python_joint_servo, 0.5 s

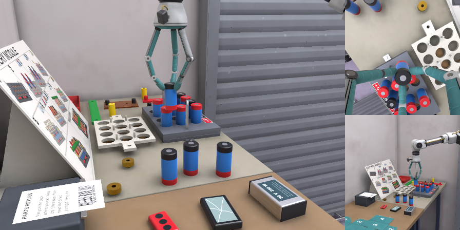R joints 135 37 -125 96 118 -78 96, 644 -231 152, 1 0 -100, 64 -77 0, 25, tips 0 -18 198, 17 10 199, -17 10 198. Torso joints 250. Base. Camera 739 512 320, -13 -94 -31, -99 13 -1
arm.servo_j([2.361, 0.653, -2.183, 1.667, 2.061, -1.368, 1.677])
arm.gripper.move(0.025)
arm.move_thumb(0.000, -0.018, 0.198)
arm.move_index(0.017, 0.010, 0.199)
arm.move_middle(-0.017, 0.010, 0.198)
torso.move(0.250)
base.move(0.000, 0.000, 0.000)

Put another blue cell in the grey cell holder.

arm.servo_j([2.370, 0.879, -2.169, 1.747, 1.955, -1.455, 1.592])
arm.gripper.move(0.011)
arm.move_thumb(0.000, 0.002, 0.191)
arm.move_index(-0.013, -0.008, 0.185)
arm.move_middle(0.012, -0.006, 0.185)
